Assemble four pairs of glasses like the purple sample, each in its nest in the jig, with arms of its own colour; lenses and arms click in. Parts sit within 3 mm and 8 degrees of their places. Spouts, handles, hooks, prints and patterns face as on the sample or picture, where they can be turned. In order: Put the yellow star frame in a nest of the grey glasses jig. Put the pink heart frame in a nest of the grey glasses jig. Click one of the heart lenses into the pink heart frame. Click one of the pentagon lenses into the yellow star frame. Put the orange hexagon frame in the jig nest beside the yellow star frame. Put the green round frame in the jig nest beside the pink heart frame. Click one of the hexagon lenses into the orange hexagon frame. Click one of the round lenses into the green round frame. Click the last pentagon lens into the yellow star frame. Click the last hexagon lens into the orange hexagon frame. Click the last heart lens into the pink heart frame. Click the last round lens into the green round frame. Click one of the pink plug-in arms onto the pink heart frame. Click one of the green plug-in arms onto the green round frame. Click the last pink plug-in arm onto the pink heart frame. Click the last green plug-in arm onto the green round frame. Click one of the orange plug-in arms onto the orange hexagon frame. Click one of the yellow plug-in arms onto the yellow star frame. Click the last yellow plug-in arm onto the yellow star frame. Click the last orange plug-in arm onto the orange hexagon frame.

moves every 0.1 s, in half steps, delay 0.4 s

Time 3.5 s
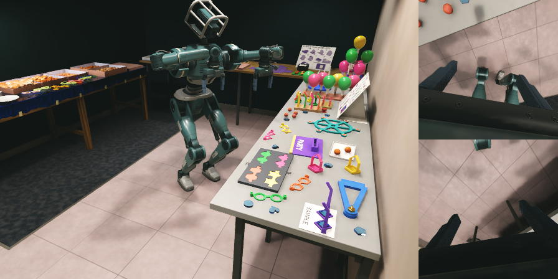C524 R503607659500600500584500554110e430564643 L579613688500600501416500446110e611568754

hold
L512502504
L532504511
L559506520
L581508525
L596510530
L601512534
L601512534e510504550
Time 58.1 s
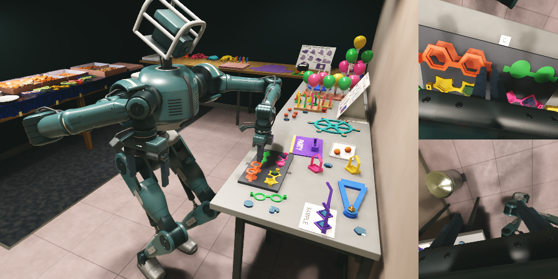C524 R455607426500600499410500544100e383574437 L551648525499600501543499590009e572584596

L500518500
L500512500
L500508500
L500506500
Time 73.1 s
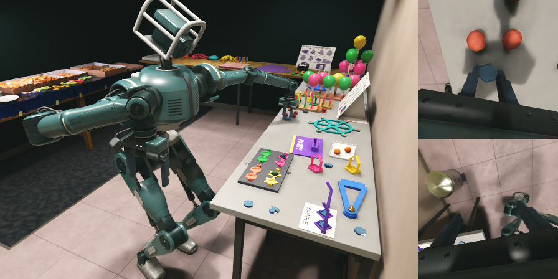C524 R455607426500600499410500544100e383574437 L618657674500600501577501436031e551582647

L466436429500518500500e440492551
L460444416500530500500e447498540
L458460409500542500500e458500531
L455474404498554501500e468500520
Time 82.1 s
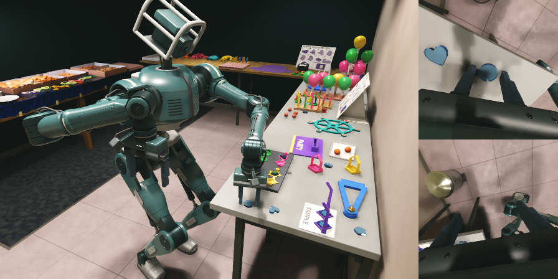C524 R455607426500600499410500544100e383574437 L532658463500600501403500522045e546591536

hold
L501480502
L503460505
L510446527e532466525
L518444552
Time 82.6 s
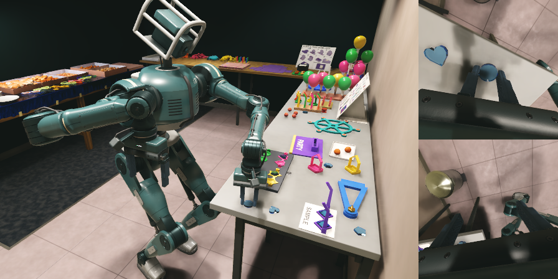C524 R455607426500600499410500544100e383574437 L532658463500600501403500522032e546591536

L526450573
L530460587
L532470593
L531476596501502502500e552486588
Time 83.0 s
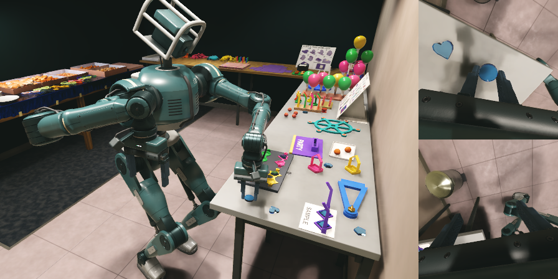C524 R455607426500600499410500544100e383574437 L533649467500600500403500522032e553586541

L532482598e546488594
L532490598e538490592
L533500599
L534504597503502501500
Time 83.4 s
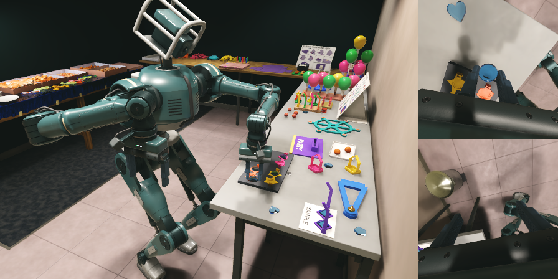C524 R455607426500600499410500544100e383574437 L539641485500600500403500523032e565582559

L534510597
L534518597
L533524595
L530526590e496504596
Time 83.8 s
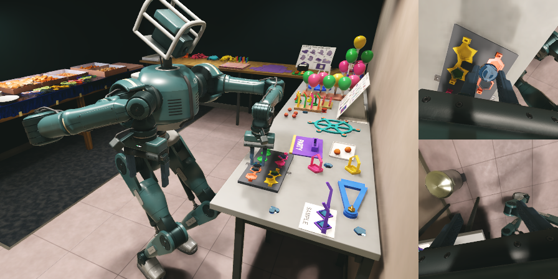C524 R455607426500600499410500544100e383574437 L547639509500600500403500524032e572581580

L526528580e492502590
L522524566500502500500e489500573
L519522554
L515516540
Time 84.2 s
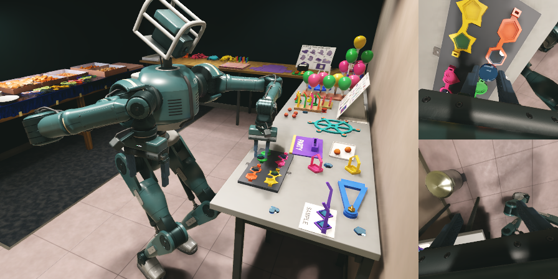C524 R455607426500600499410500544100e383574437 L553644529499600501403499524032e572583602

L506510522
hold
L500500500
hold
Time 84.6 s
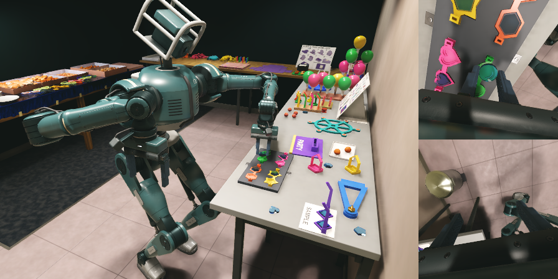C524 R455607426500600499410500544100e383574437 L557648540499600500403499525032e569583615

L500500500
L502510499
L501520497
L501522497
L500518500
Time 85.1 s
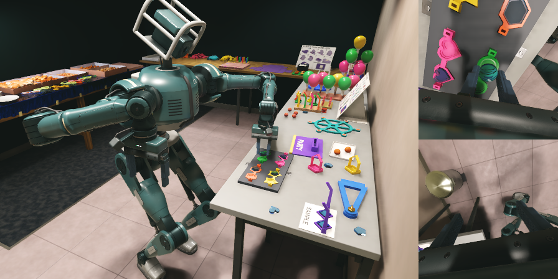C524 R455607426500600499410500544100e383574437 L557649542499600501403499525032e569583615

L500514500
L500512500
L500516500
L500522500
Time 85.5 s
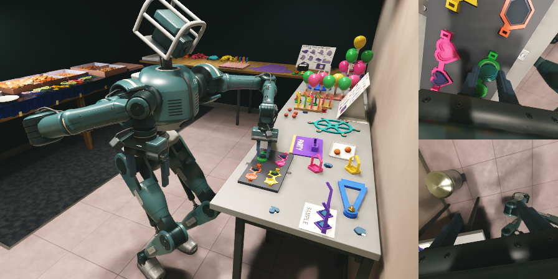C524 R455607426500600499410500544100e383574437 L557652542499600501403499525032e569585615

L500530500
L500540500
L500542500
hold
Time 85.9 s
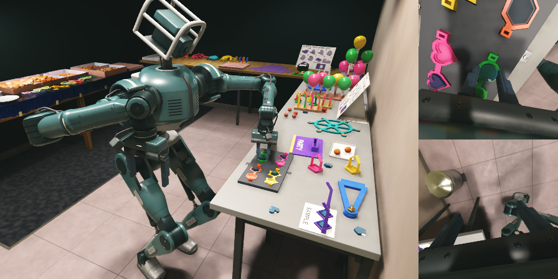C524 R455607426500600499410500544100e383574437 L557655542500600501403500525032e569586615

hold
hold
L500522500
L500504500
